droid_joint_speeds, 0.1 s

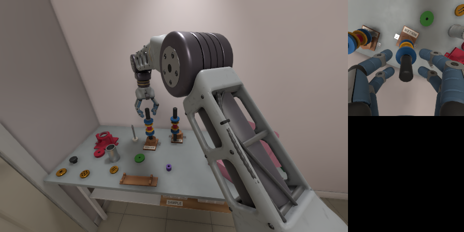R joints -35 44 58 0 78 -82, 873 396 1033, 0 -1 -100, -45 89 0, 46, tips 19 -31 147, 18 31 147, -18 31 146, -18 -31 147. Torso joints 366. Base. Camera 317 198 1360, 85 8 -52, 9 -100 0

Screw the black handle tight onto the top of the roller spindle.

[0.02, 0.01, -0.01, 0.06, 0.01, 0.09, 0.70, 0.000, 0.040, 0.000, 0.000, -0.035, 0.000, 0.000, -0.036, 0.000, 0.000, 0.037, 0.000, 0.000, 0.000, 0.000, 0.00]
